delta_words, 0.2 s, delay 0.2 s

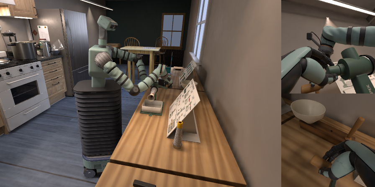R 246 461 1324, -13 87 48, 94 26 -20, 17, tips 12 24 104, 20 54 105, 5 54 105. L 143 447 1314, 33 25 -91, -43 90 9, 16, tips 13 -24 104, 20 -53 105, 5 -53 105. Base. Camera 598, 1 37 93, 100 -2 0

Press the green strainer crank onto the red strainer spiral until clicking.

R right 0 tipaway 0 close 13t500499500i501501500m501501500 L away 1 close 15t502478492i498513496m500514494 B500500500
